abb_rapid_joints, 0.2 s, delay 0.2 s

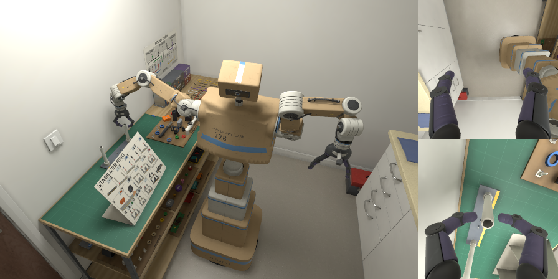R joints 32 118 -88 67 -46 42 -48, 0 -763 140, 1 1 -100, -25 97 0, 34, tips 0 -27 131, 0 24 131. L joints 143 -13 81 114 84 55 -109, 222 454 385, 0 0 -100, 0 -100 0, 126, tips 0 75 146, 0 -74 147. Torso joints 524. Base. Camera 1069 207 1164, -72 -25 -65, -33 94 1
T_ROB_R: MoveAbsJ [32.1,118.0,-88.5,66.5,-45.6,42.1,-47.6], vmax, fine, tool0;
T_ROB_R: g_MoveTo 34.4;
T_ROB_R: Set_thumb [0.0,-27.0,130.7];
T_ROB_R: Set_index [0.0,24.0,130.6];
T_ROB_L: MoveAbsJ [143.3,-13.2,80.9,114.3,83.7,54.8,-108.7], vmax, fine, tool0;
T_ROB_L: g_MoveTo 126.1;
T_ROB_L: Set_thumb [0.0,74.5,146.0];
T_ROB_L: Set_index [0.0,-74.1,146.5];
Set_torso [524.4];
Set_base [0.0,0.0,0.0];

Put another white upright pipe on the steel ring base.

T_ROB_R: MoveAbsJ [31.4,118.6,-87.1,66.5,-46.5,42.9,-46.9], vmax, fine, tool0;
T_ROB_R: g_MoveTo 36.5;
T_ROB_R: Set_thumb [0.0,-27.2,130.1];
T_ROB_R: Set_index [0.0,26.0,130.6];
